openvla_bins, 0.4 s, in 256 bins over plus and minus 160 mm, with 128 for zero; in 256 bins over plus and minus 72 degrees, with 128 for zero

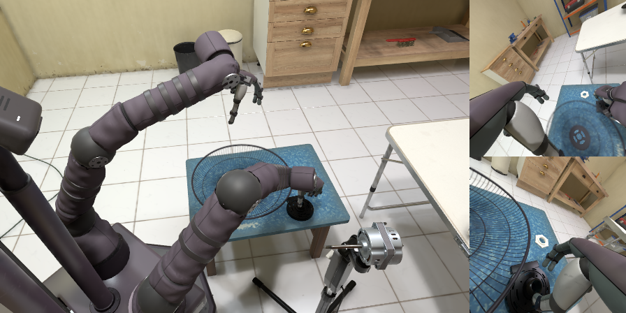R 266 162 1197, 1 73 69, 54 -58 61, 52, tips 15 8 140, 24 76 140, 6 76 140, -9 32 70, -22 32 63. L 30 -142 946, 2 73 69, -61 55 -57, 114, tips 15 25 137, 24 -109 141, 6 -109 140, -9 -32 70, -22 -32 63. Camera 1406, -2 -73 -69

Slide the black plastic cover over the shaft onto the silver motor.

126 130 129 128 128 128 117 128 128 128 128 128 128 128 128 128 128 128 128 128 128 128 128 128 128 128 128 128 255 128 128 128 128 128 128 128 128 128 128 128 128 128 128 128
